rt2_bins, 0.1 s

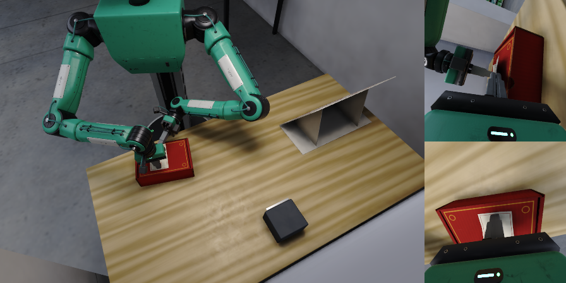R 543 30 873, -1 10 -100, 18 -98 -10, 0. L 444 30 880, 90 -40 -16, -19 -3 -98, 0. Base. Camera 1037 275 1777, -56 -1 -83, 2 100 -3

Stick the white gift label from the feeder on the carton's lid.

0 128 128 128 128 128 128 255 128 128 130 128 128 128 227 128 128 128
